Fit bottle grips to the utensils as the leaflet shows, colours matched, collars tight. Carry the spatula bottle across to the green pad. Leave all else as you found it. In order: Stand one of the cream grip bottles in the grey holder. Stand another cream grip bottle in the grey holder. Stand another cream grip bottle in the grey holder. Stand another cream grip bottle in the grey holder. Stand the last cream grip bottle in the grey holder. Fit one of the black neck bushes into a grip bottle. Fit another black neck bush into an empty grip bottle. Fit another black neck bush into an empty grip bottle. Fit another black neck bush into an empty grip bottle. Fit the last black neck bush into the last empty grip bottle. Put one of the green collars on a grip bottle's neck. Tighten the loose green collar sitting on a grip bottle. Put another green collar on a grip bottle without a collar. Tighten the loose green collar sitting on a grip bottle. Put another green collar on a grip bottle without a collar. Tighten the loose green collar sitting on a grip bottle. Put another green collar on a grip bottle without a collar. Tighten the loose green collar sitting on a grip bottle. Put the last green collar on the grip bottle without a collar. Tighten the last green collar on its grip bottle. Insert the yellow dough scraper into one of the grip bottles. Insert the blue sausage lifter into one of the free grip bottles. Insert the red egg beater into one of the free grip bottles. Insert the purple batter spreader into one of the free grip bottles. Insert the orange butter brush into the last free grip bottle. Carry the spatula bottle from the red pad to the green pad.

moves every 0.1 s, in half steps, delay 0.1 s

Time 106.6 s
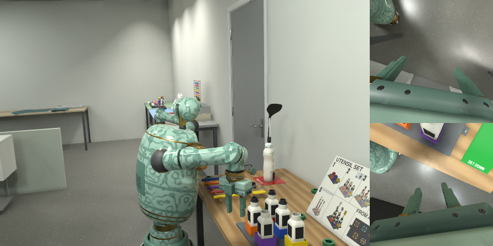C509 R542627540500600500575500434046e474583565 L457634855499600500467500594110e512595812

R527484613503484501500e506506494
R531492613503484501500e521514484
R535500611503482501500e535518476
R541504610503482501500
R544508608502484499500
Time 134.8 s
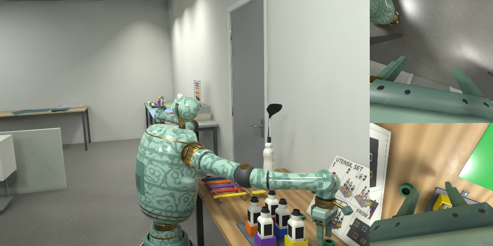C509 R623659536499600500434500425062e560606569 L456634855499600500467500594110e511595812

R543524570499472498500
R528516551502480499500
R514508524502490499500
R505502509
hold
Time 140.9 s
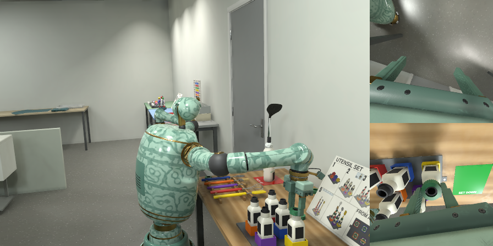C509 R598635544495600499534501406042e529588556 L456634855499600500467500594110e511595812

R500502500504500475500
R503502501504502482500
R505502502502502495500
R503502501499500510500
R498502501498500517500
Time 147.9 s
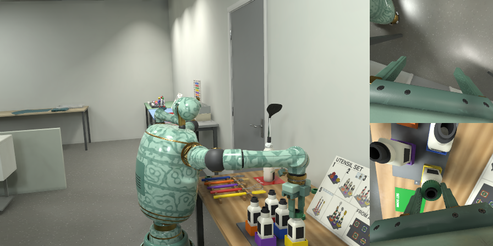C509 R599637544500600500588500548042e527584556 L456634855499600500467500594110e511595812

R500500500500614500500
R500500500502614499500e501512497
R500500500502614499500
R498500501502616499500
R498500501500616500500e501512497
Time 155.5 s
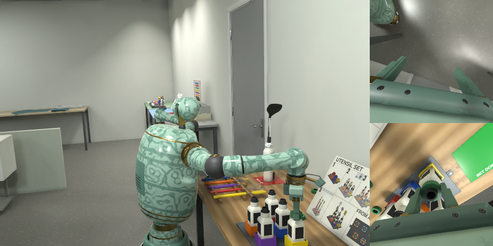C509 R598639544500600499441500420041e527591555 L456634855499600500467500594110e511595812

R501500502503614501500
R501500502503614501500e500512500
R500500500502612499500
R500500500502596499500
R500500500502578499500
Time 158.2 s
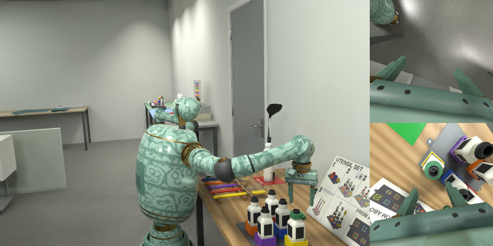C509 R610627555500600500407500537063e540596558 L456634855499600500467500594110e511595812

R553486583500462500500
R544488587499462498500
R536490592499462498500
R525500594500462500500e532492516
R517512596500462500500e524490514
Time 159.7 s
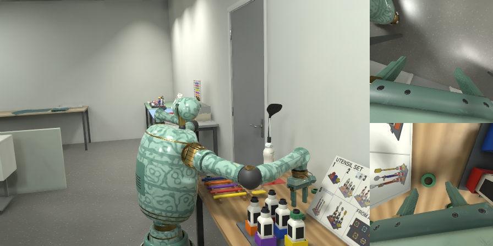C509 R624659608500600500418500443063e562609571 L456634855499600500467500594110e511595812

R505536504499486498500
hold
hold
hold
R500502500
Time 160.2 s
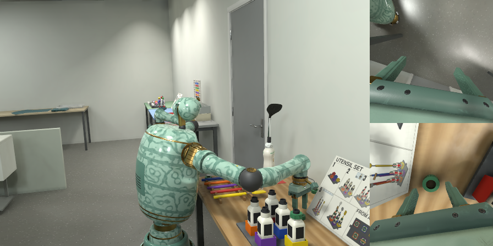C509 R625664609501600499422500438063e562610572 L456634855499600500467500594110e511595812

R502514499
R502526499
R501532497501500502500
R501530497
R499522498
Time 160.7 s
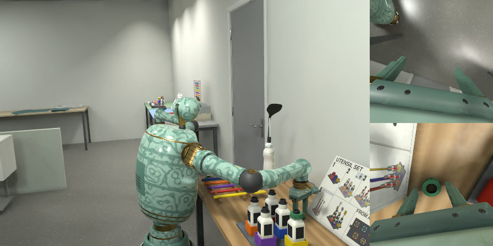C509 R625671609500600500422500438063e563612573 L456634855499600500467500594110e511595812

R498514501500500500460
R498504501500500500460
R500498500500500500460
R500496500501500497490
R500496500501500497490
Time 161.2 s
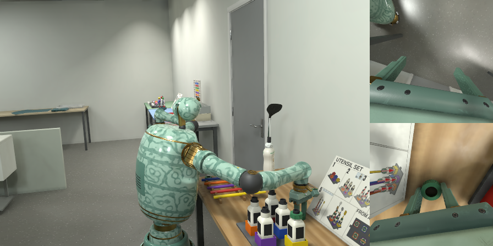C509 R625671609500600500422500438042e563613572 L456634855499600500467500594110e511595812

R499498498500500500490
hold
hold
hold
R496476500
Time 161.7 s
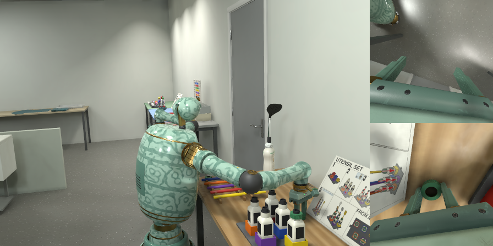C509 R625671609500600500422500438042e563613572 L456634855499600500467500594110e511595812

R490448499
R478422494500496500500
R464408488501492502500
R455402481502486503500
R450402475502480503500
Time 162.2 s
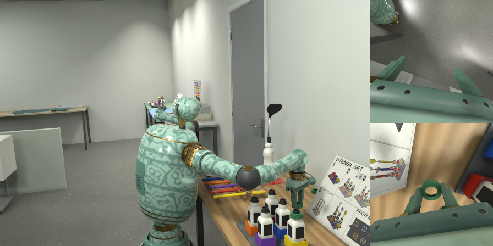C509 R619652607500600501425501433042e558606568 L456634855499600500467500594110e511595812

R445406467502474503500
R438412459503470505500
R437424453504466507500
R438436447504462507500
R440450442503460505500
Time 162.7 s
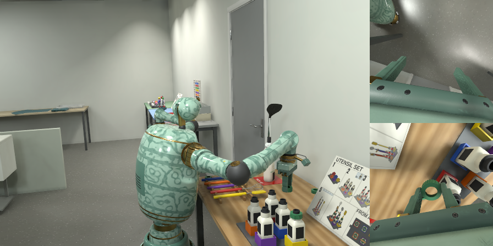C509 R604630596497600503447501415042e546599561 L456634855499600500467500594110e511595812

R441462439501462506500
R441472435501462506500
R441480432501460506500
R442486429501460506500e428462485
R444490428499462507500e426450491
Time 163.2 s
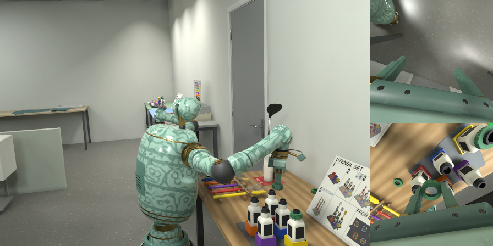C509 R587623577490599502483500401042e529593555 L456634855499600500467500594110e511595812

R446492427499462507500e427446497
R446496427500462504500e428450502
R444500428500462504500e434460505
R445504430498464505500e441470505
R455510440498468505500e455480505
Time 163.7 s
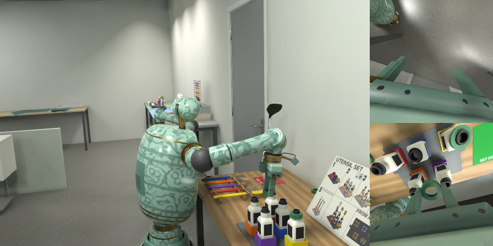C509 R573623558485599498517500401042e511581556 L456634855499600500467500594110e511595812

R465516453497474504500e468490504
R478522469497480504500
R487522480499484503500
R492514491
hold
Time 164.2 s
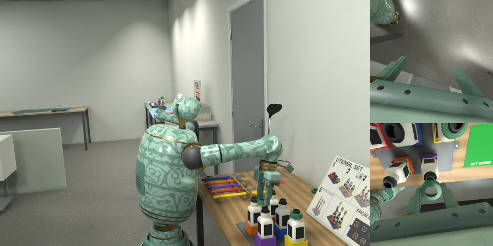C509 R569628552483598495531501405042e506581556 L456634855499600500467500594110e511595812

hold
hold
R512508505
R522518506503500501500
R519526505
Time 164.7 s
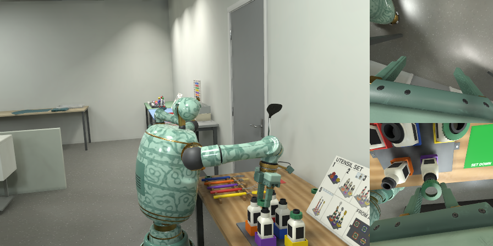C509 R571630553483598496531501405042e508582556 L456634855499600500467500594110e511595812

R509526504503500501500
R503518501
R500512500
R496506500501500497500
R493502499502500495500
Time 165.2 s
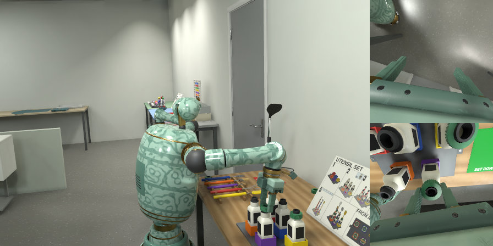C509 R572634553483599497531502405042e509584555 L456634855499600500467500594110e511595812

R492500498502500487500
R497502499502500483500
R497502499504500482500
R500502500504500482500e468526500
R500502500504500479500
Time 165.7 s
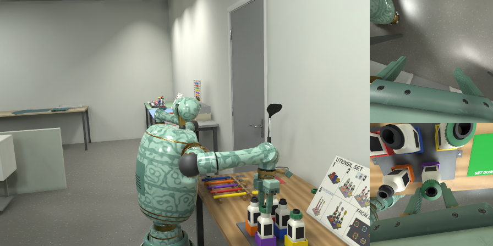C509 R571635553497600500531500405042e501588555 L456634855499600500467500594110e511595812

R503504501505500476500
R503502501502500483500
R503502501
R502502499498500508500
R500502500498500517500
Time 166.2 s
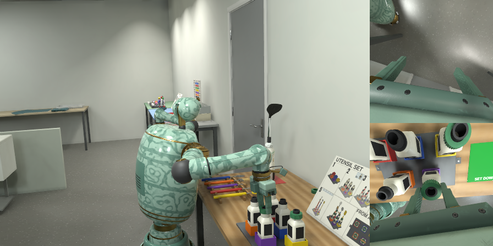C509 R572636553506600501531499405042e497592555 L456634855499600500467500594110e511595812

R498502501499500514500
hold
hold
R499498498
R499500498500504500500
R499502498500516500500
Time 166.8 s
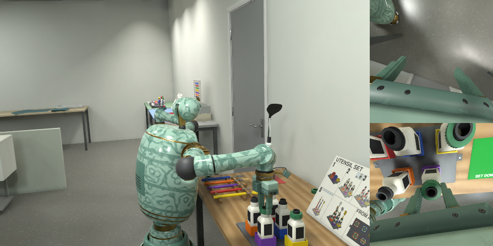C509 R572636553500600500531500405042e500590555 L456634855499600500467500594110e511595812

R500506500500534500500e501516497
R500504500500568500500
R500502500500598500500e503526496
R500504500500610500500
R500504500500614500500
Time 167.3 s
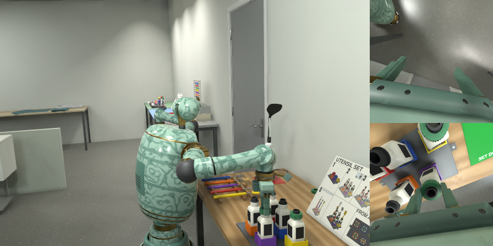C509 R572637553500600500475500403042e500594554 L456634855499600500467500594110e511595812

R500504500502614499500e503528498
R500504500502614499500
R501504502502616499500e508532498
R501504502502616499500
R503504501502616499500
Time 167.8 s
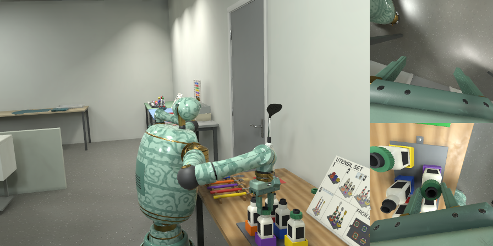C509 R572637553500600499404500472042e502601554 L456634855499600500467500594110e511595812

R503504501502616499500e504510500
R501504502502616499500
R500504500502614499500e498502501
R500504500502614499500e496496500
R500504500502614499500
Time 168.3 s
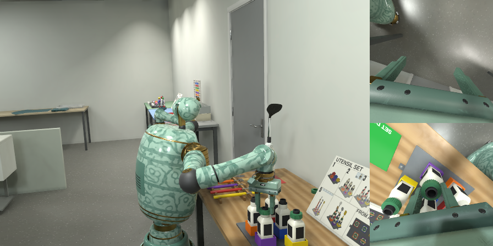C509 R572637553500600499428500569042e502601554 L456634855499600500467500594110e511595812

R500504500502616499500e500506500
R502504499502614499500e500502500
R501504502502608499500
R500504500502594499511
R500504500502558499500
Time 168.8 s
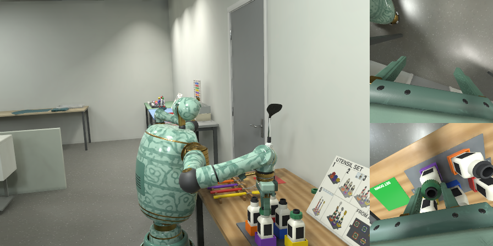C509 R572637553500600500527500596050e502603554 L456634855499600500467500594110e511595812

hold
R500498500500504500500
R498498501500492500500
R500500500500454500500
R500500500500412500500
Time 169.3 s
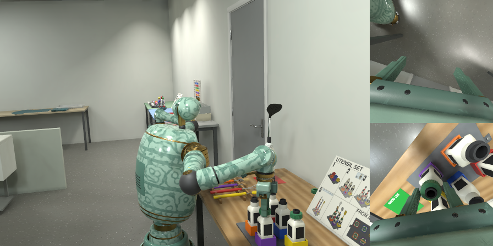C509 R572638553500600500531500595053e502603554 L456634855499600500467500594110e511595812

R500498500500390500500e494476501
R498498501500386500500
R500500500499386498500
R499500498499384498500e492476502
R499498498500386500500
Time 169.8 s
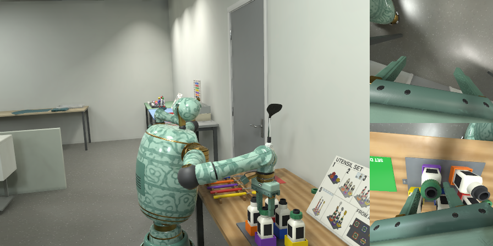C509 R572638553500600500438500578053e501596554 L456634855499600500467500594110e511595812

R500500500498386501500e497478502
R500500500499384498500
R500498500499386498500
R497498499500386500500e497478504
R498500501500386500500
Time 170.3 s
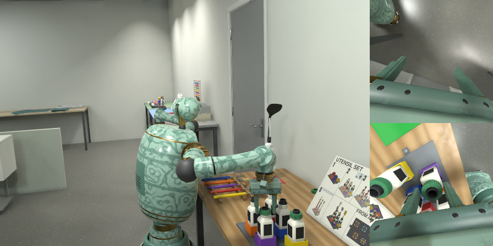C509 R572637553500600500401500485053e500589555 L456634855499600500467500594110e511595812

R500500500500386500500
R500500500499386498500e499482503
R500498500499386498500
R499498498500386500500e497484504
R499500498498386501500
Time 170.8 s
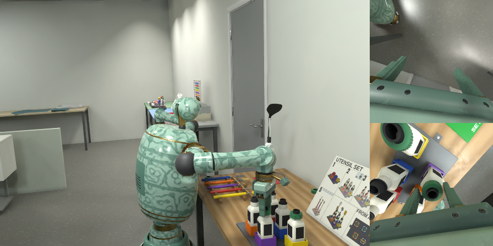C509 R572637553500600500463500407053e500584556 L456634855499600500467500594110e511595812

R500500500499386498500
R498500501500384500500e497484504
R497498499500386500500
R500500500500386500500
R500500500500386500500e500486504
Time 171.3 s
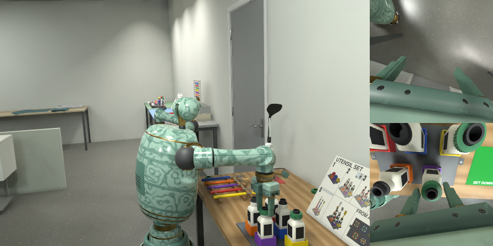C509 R572638553500600500561500421053e500579557 L456634855499600500467500594110e511595812

R500498500500384500500
R499498498500386500500e500490504
R499500498500386500500
R500500500500386500500
R500498500499390498500e501490502
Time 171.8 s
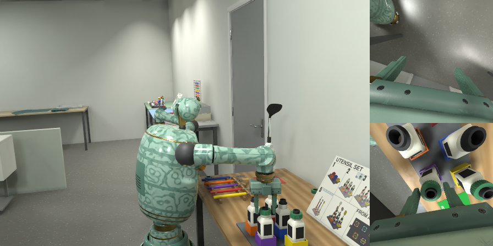C509 R572638553500600500599500514053e500575559 L456634855499600500467500594110e511595812

R500498500499402498460
R499500498500438500460
R500500500498474501460
R498500501500494500490
R498500501500498500490
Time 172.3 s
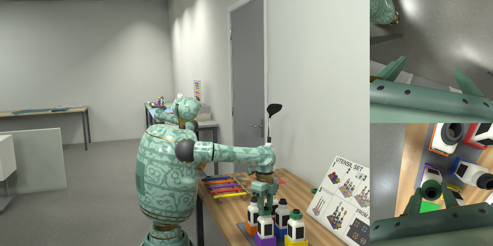C509 R572637553500600499575500566042e500574559 L456634855499600500467500594110e511595812

R500500500500500500490
R500500500
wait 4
R500502500
hold
hold
R500502500500546500500e501510497
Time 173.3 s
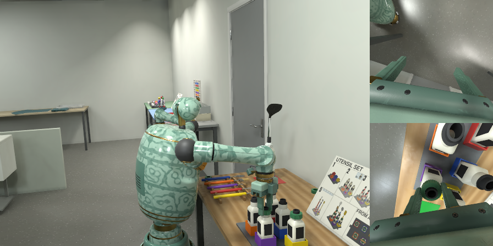C509 R572637553500600500577500564042e500574559 L456634855499600500467500594110e511595812

R500502500502592499500
R500502500502614499500e500516496
R498502501503616501500
R498502501503616501500e499516494
R500502500502614499500
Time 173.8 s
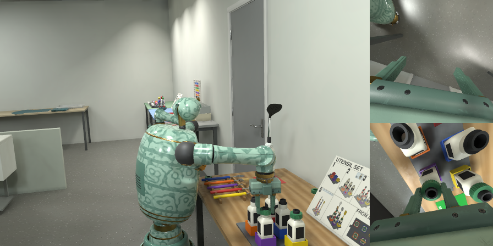C509 R572638553500600500595500468042e500577558 L456634855499600500467500594110e511595812

R500504500500616500500e502518495
R501504502500614500500
R501504502502614499500
R500504500502614499500e499520494
R500504500502614499500
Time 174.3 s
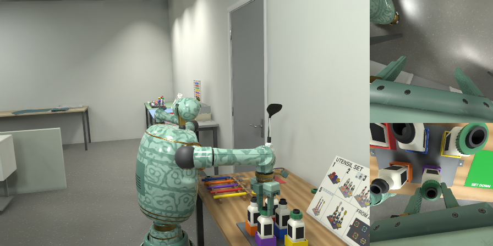C509 R572638553500600499531499405042e499581557 L456634855499600500467500594110e511595812

R501504502503614501500e502524495
R501504502503616501500
R501504502503616501500
R500504500502616499500e499524494
R500504500503614498500
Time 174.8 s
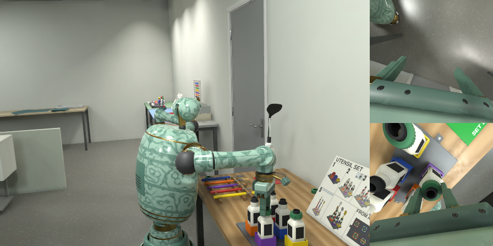C509 R572638553500600499433499426042e500586556 L456634855499600500467500594110e511595812

R501504502503614498500e500528496
R501504502502614499500
R503504501502616499500e504530495
R502504499502614499500
R500504500502614499500
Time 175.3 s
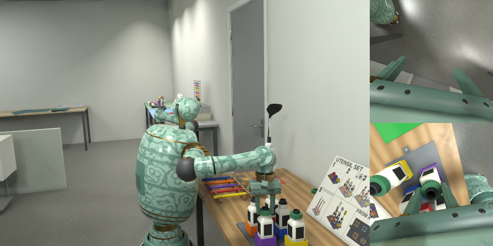C509 R572638553499600500405500530042e500592555 L456634855499600500467500594110e511595812

R500504500501614497500e501528497
R502504499500616500500
R502504499500614500500e505532497
R500504500500614500500
R500504500502612499500
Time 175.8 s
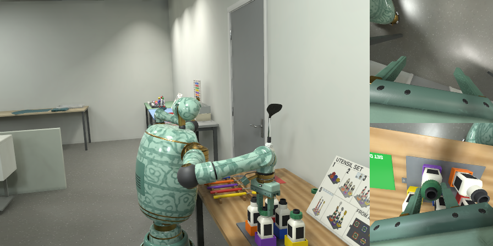C509 R572638553500600499468501595042e501599554 L456634855499600500467500594110e511595812

R500504500502600499500
R500504500502580499511e504524500
R500504500500546500500
hold
hold
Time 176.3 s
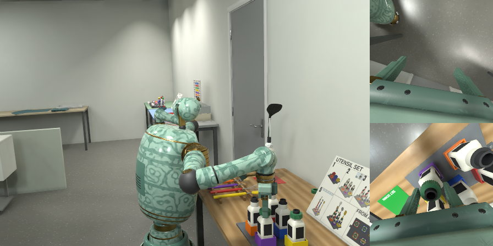C509 R572639553500600499526501597053e502603554 L456634855499600500467500594110e511595812

R498498501502492499500
R500498500502454499500
R500500500500412500500e496482500
R499500498498390501500
R499500498500386500500
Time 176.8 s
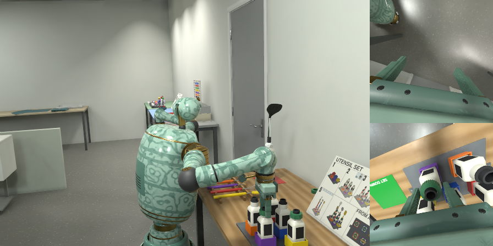C509 R572639553500600500464500593053e501599554 L456634855499600500467500594110e511595812

R500498500500384500500e497476502
R498498501499384498500
R498500501499386498500
R500500500500386500500e497476502
R500500500500386500500
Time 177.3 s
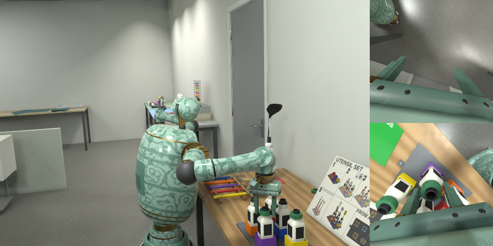C509 R572639553500600500403500526053e500592555 L456634855499600500467500594110e511595812

R500498500500384500500e497480504
R499498498499386498500
R499500498499386498500
R499500498497386499500e497480504
R500498500498386501500
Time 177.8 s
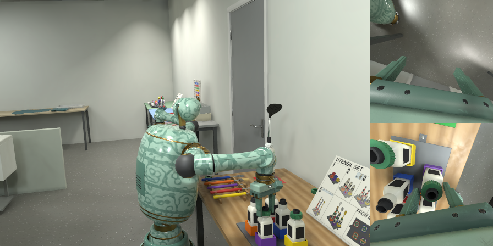C509 R572639553500600500429500429053e499587556 L456634855499600500467500594110e511595812

R500498500500384500500e499482503
R498500501500386500500
R497500499500386500500e497484504
R500500500500386500500
R502498499500386500500e500486504
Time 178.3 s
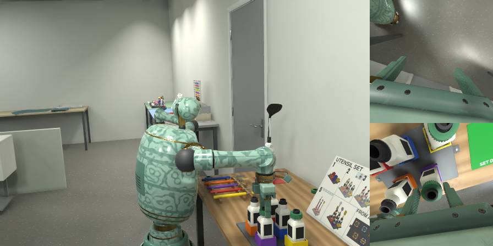C509 R572639553500600500526500403053e500582557 L456634855499600500467500594110e511595812

R500498500500386500500
R497500499500386500500
R499500498499386498500e499488503
R500500500500386500500
R500500500500388500500
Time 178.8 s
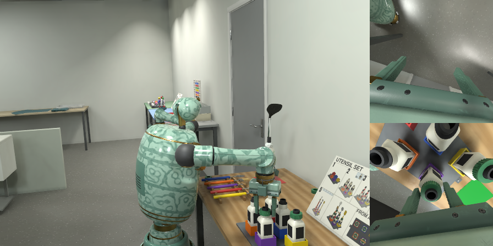C509 R572639553500600500596500474053e500577558 L456634855499600500467500594110e511595812

R498498501500406500500e499492503
R498498501500428500460
R500500500500458500460
R499500498500482500460
R500500500500494500490
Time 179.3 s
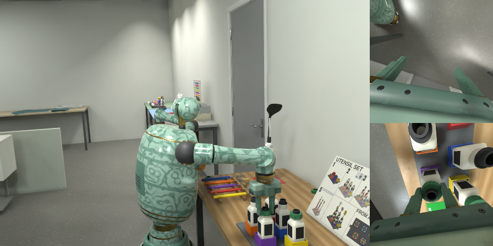C509 R572639553500600500596500529042e500576558 L456634855499600500467500594110e511595812

R500500500500500500490
R500500500500500500490
hold
hold
hold
R499500498500548500500
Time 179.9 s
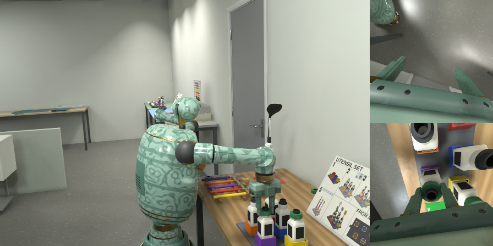C509 R572639553500600500596500529042e500576558 L456634855499600500467500594110e511595812

R499500498500594500500e498512497
R500500500500614500500
R500500500500614500500e500516496
R498500501502614499500
R498500501502614499500e497518495
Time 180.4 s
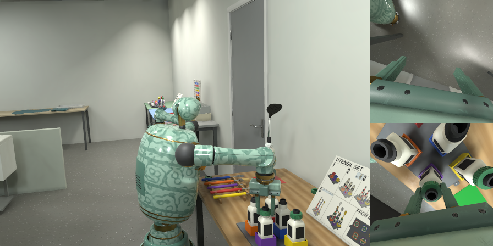C509 R572639553500600499579500439042e500579557 L456634855499600500467500594110e511595812

R498500501502614499500
R500500500503616501500e502518495
R500502500503614501500
R498500501503614501500e500520496
R498500501503614501500
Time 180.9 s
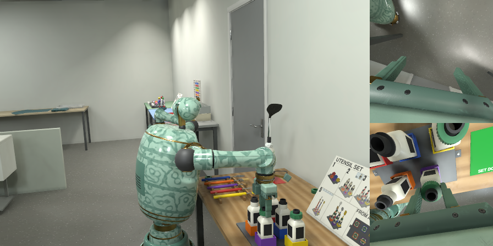C509 R572639553500600499498499400041e499583556 L456634855499600500467500594110e511595812

R499500503503616501500e502522495
R499502503503614501500
R499502503502616499500e500524496
R501502502502614499500
R501502502502610499500e503524496
